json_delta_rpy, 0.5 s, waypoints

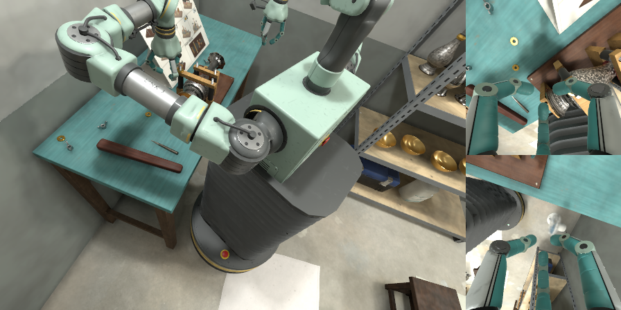R 382 -342 1030, 0 0 -100, 21 -98 0, 27, tips 0 -22 147, 18 11 147, -18 10 147. L 488 79 967, 1 -1 -100, 27 -96 2, 34, tips 0 25 133, 22 -12 132, -22 -12 133. Base. Camera -83 478 1522, 27 -50 -83, -71 -68 18

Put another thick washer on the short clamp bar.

{"right": {"position": {"x": 0.3, "y": 0.2, "z": 0.0}, "index": {"index_x": -0.1, "index_y": 0.0, "index_z": 0.0}, "middle": {"middle_x": 0.1, "middle_y": 0.0, "middle_z": 0.0}}, "left": {"position": {"x": 14.3, "y": 97.1, "z": -123.6}, "rotation": {"roll": 0.8, "pitch": 0.6, "yaw": 8.5}, "grip": 0.23, "thumb": {"thumb_x": 0.0, "thumb_y": -0.1, "thumb_z": 0.0}, "index": {"index_x": 0.1, "index_y": -0.1, "index_z": -0.1}, "middle": {"middle_x": 0.8, "middle_y": 0.6, "middle_z": 0.1}}, "base": {"forward": 0.0, "left": 0.1, "turn_left": 0.0}}
